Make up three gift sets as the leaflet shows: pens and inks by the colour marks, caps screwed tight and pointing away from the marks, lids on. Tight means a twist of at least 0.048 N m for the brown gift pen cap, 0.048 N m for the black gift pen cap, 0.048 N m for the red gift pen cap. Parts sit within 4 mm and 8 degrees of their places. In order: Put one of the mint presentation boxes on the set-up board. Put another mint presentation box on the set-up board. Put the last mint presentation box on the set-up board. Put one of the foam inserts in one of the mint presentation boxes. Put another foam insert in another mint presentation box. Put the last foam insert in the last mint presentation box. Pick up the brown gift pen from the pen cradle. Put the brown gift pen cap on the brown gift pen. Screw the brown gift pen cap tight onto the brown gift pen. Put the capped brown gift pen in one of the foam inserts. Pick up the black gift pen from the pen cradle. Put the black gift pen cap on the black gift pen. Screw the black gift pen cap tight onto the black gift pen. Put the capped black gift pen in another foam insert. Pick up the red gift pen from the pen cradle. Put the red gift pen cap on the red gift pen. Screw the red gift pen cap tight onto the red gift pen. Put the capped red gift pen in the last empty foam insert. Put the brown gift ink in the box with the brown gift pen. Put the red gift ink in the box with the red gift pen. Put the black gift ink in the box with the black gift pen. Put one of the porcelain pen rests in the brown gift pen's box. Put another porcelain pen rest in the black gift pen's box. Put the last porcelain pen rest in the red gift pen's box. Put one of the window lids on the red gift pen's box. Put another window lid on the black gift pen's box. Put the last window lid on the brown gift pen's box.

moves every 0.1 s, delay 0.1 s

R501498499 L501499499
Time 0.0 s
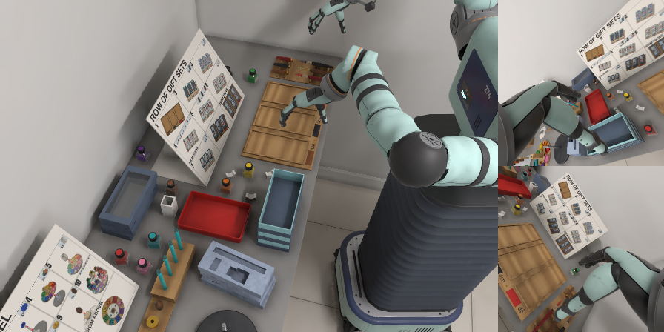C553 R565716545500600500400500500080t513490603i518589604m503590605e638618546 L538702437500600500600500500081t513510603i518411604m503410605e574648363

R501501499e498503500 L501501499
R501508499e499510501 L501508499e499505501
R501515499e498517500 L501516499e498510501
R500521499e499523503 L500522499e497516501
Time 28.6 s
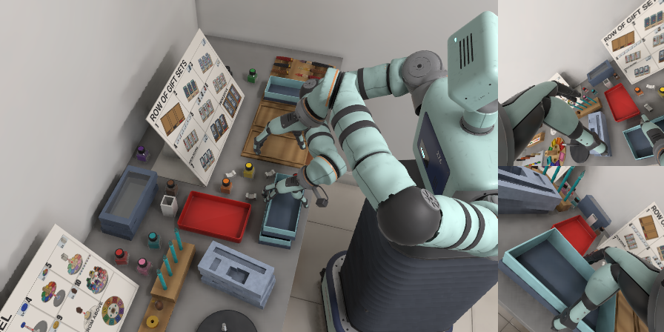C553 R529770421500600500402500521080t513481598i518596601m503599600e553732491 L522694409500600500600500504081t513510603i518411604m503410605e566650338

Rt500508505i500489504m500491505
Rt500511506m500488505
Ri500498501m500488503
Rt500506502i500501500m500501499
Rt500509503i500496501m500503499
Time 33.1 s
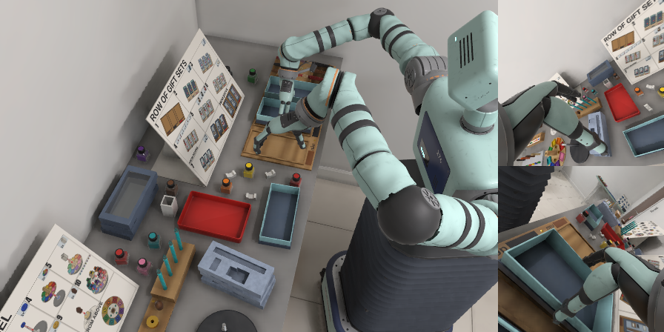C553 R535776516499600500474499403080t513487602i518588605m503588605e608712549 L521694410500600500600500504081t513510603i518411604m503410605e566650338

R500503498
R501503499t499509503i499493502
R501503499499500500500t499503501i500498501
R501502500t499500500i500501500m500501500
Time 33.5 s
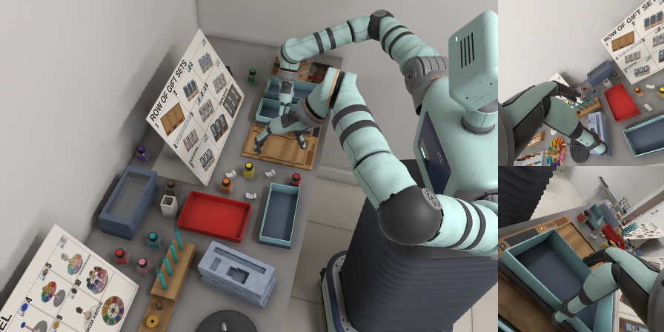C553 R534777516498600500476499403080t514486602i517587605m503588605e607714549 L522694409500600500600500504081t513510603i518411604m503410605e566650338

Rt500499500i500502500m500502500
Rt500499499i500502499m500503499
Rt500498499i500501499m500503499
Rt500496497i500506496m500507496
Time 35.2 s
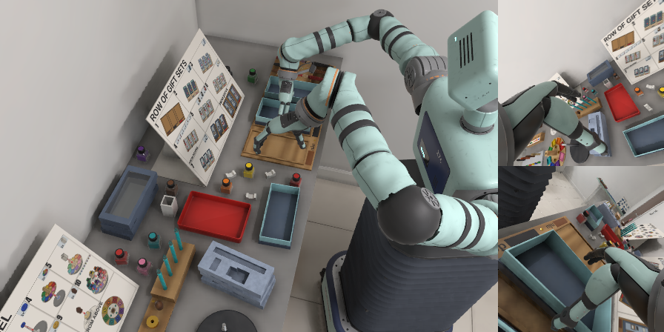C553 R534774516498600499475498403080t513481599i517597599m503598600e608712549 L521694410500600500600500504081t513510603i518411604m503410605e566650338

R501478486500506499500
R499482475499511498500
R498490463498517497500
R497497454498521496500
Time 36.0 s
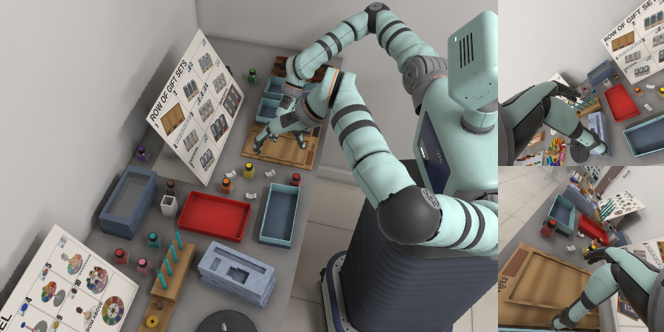C553 R532768487506600495434500424080t513481599i517598599m503599601e603707548 L521694410500600500600500504081t513510603i518411604m503410605e566650338

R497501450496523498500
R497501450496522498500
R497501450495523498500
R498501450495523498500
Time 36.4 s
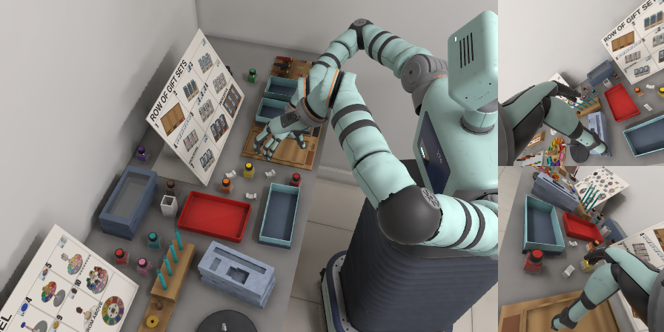C553 R530769465507599486413500451080t513481599i517598599m503599601e593718543 L522694410500600500600500504081t513510603i518411604m503410605e566650338

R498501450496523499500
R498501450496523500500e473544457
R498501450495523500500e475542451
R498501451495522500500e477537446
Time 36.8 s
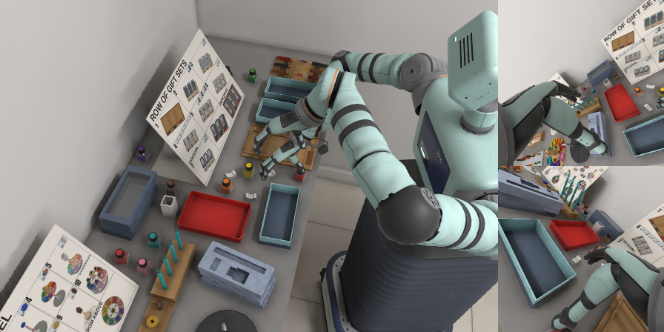C553 R529771443503597477401499484080t513481599i517598599m503599601e580736528 L521694410500600500600500504081t513510603i518411604m503410605e566650338

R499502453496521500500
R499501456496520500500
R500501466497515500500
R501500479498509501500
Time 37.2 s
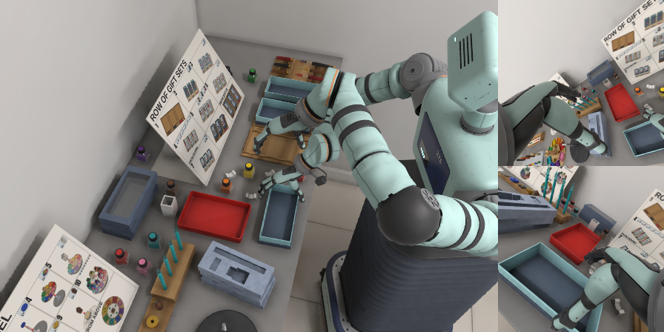C553 R527771424496595470401500515080t513481599i517598599m503599601e572750505 L521694409500600500600500504081t513510603i518411604m503410605e566650338

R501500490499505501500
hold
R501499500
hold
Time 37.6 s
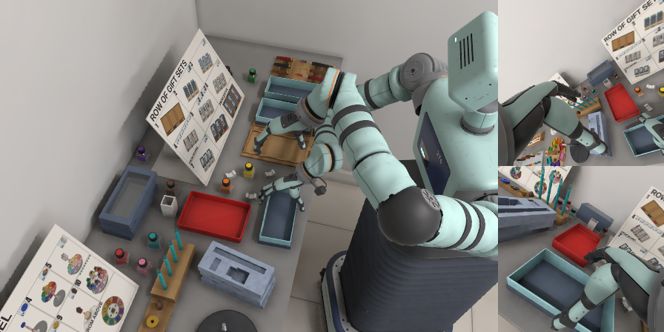C553 R527772420493595470402500522080t513481599i517598599m503599601e572754497 L522694410500600500600500504081t513510603i518411604m503410605e566650338

R501499500
R502503500
R502509501501499500500
R501514501
R501516500
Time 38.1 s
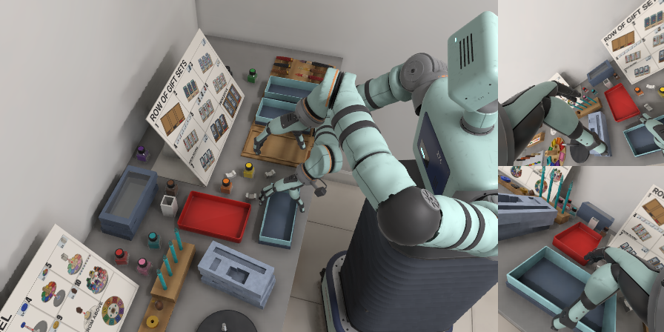C553 R527774420493595470402499521080t513481599i517598599m503599601e572754497 L522694409500600500600500504081t513510603i518411604m503410605e566650338

R501513500
R502508500e500498504
Re498497503
hold
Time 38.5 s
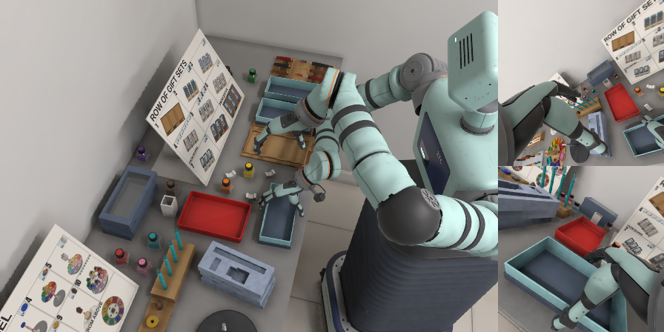C553 R527780420493595470402499521080t513481599i517598599m503599601e573755499 L521694409500600500600500504081t513510603i518411604m503410605e566650338

hold
Rt500506503i500494504m500494504
Rt500511505i500489506m500488505
Rt500511505i500486505m500487504
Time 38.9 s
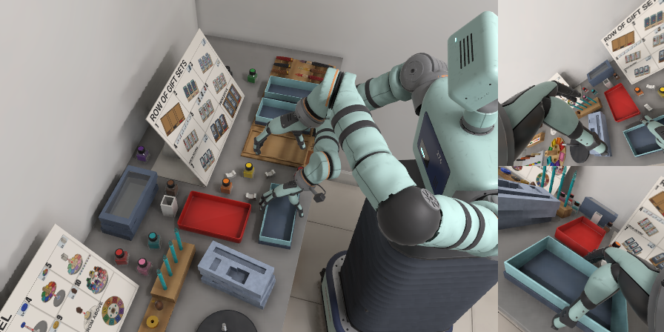C553 R527780420493595470402499521080t513485601i517594602m503594604e573755499 L522694409500600500600500504081t513510603i518411604m503410605e566650338

Ri500497501m500494501
Rt500497499m500496501
Rt500503501i500500501m500499501
R500499500t500508502i500494502m500497501
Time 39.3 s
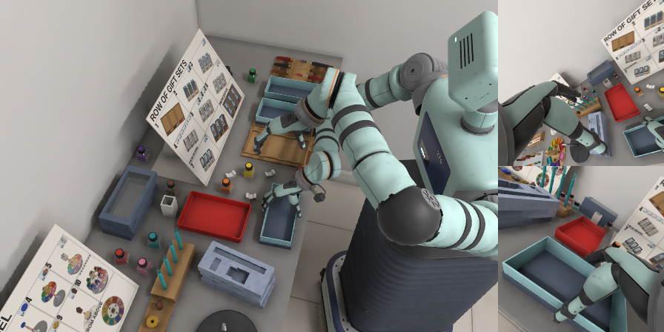C553 R527780420493595470402500521080t513487602i518591603m503588605e573755499 L522694409500600500600500504081t513510603i518411604m503410605e566650338

Rt500514503i500491502m500496500
Rm500496500
hold
hold
R502496500
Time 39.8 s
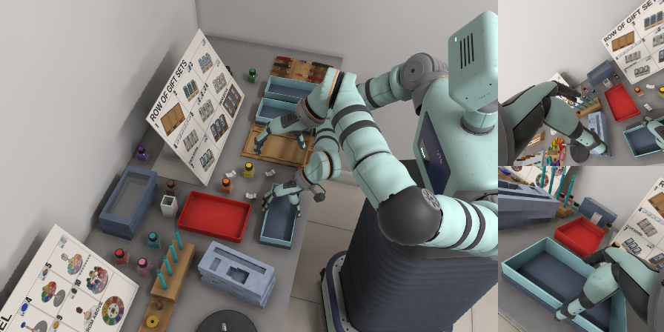C553 R527780420493595470402499521080t513490603i518589604m503586605e573754499 L522694409500600500600500504081t513510603i518411604m503410605e566650338

R503489501499500499500
R505476505
R509463509500500499500
R512454514e494493503
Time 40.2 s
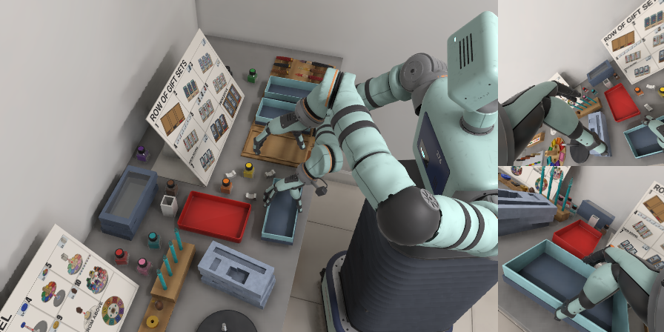C553 R529771422494595469402500521080t513490603i518589604m503586605e573754499 L521694409500600500600500504081t513510603i518411604m503410605e566650338

R514450520500499500500e492490507
R515452526500496500500e494486516
R515457530501492500500e496481525
R512465531501486500500e504482532
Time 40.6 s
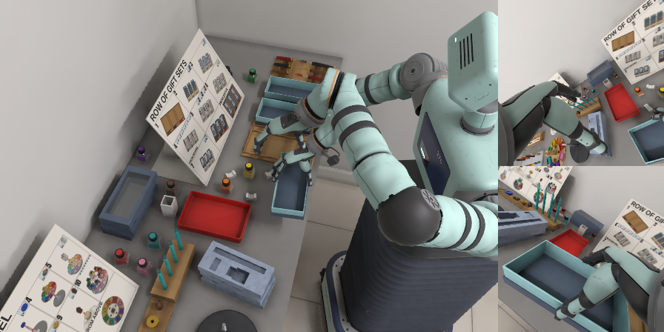C553 R534753431495595469401500516080t513490603i518589604m503586605e571750503 L522694409500600500600500504081t513510603i518411604m503410605e566650338

R509474531500481499500i499493502m501496500e513488534
R507481529500478499500e520496530
R504487526500477500500e524502523
R501492525500477500500e525506517
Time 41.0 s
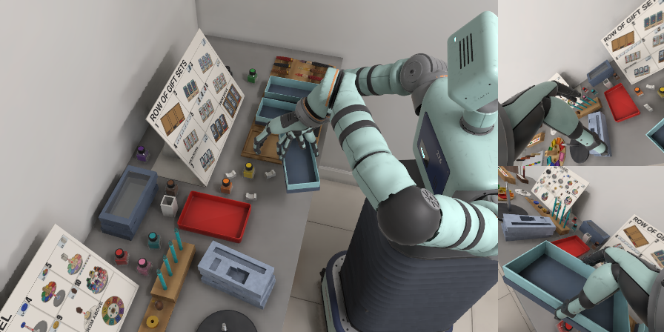C553 R538743445505595469401501487080t513490603i518589604m503586605e576745517 L522694410500600500600500504081t513510603i518411604m503410605e566650338

R500497526500477500500e523507513
R499501526500477501500e520508509
R497504526500477501500e516507505
R495508526500477500500e512505503
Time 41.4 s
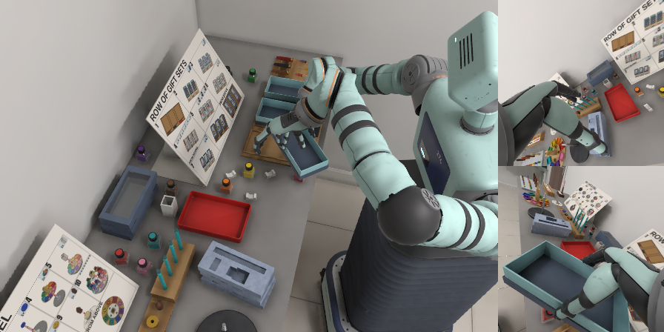C553 R538743457515595472412500453080t513490603i518589604m503586605e587748523 L522694410500600500600500504081t513510603i518411604m503410605e566650338

R494512526501477500500e508503501
R492516527501477500500e504502500
R491519527501477500500e500501499
R490523526501478501500
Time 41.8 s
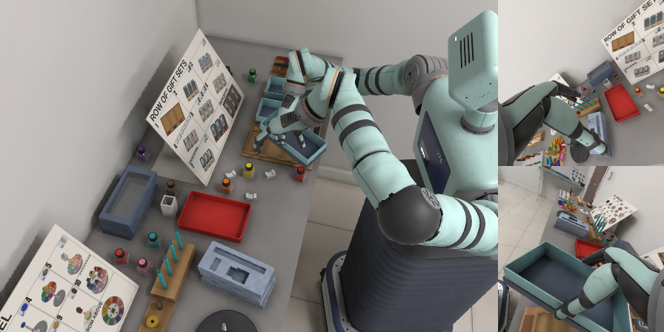C553 R535750469524595478433500425080t513491603i518589604m503586605e591750524 L522694410500600500600500504081t513510603i518411604m503410605e566650338

R489527525501479501500
R490530522501482500500
R491531519501485500500e493505491
R491531516501487501500
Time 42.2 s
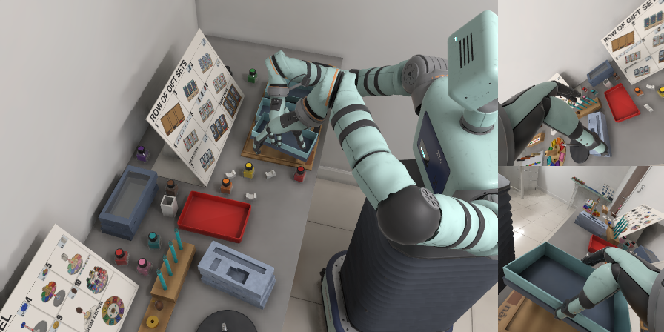C553 R530763480529595486458500409080t513491603i518589604m503586605e590750523 L521694410500600500600500504081t513510603i518411604m503410605e566650338

R492528513501489501500
R495521509501492500500
R497513505501495500500
R499505502501498501500
